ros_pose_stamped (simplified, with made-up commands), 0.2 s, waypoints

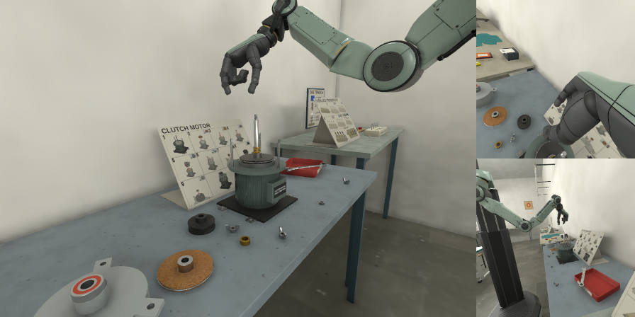R 174 642 378, -34 -7 -94, -21 98 1, 30, tips 20 22 149, 20 90 150, 8 52 89, -13 49 80. Base. Camera -434 366 337, 88 42 -24, 42 -91 -4
pose: {position: {x: 0.1738, y: 0.6419, z: 0.3780}, orientation: {x: 0.105, y: -0.979, z: 0.015, w: 0.173}}
gripper: {position: 0.0298}
thumb: {thumb_x: 0.0197, thumb_y: 0.0224, thumb_z: 0.1488}
index: {index_x: 0.0197, index_y: 0.0902, index_z: 0.1502}
middle: {middle_x: 0.0083, middle_y: 0.0522, middle_z: 0.0893}
ring: {ring_x: -0.0135, ring_y: 0.0486, ring_z: 0.0797}
base: {forward: 0.0000, left: 0.0000, turn_left: 0.000}

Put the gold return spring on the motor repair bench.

pose: {position: {x: 0.2135, y: 0.6283, z: 0.3359}, orientation: {x: 0.105, y: -0.979, z: 0.018, w: 0.172}}
gripper: {position: 0.0296}
thumb: {thumb_x: 0.0194, thumb_y: 0.0220, thumb_z: 0.1488}
index: {index_x: 0.0192, index_y: 0.0905, index_z: 0.1504}
middle: {middle_x: 0.0083, middle_y: 0.0527, middle_z: 0.0888}
ring: {ring_x: -0.0135, ring_y: 0.0484, ring_z: 0.0795}
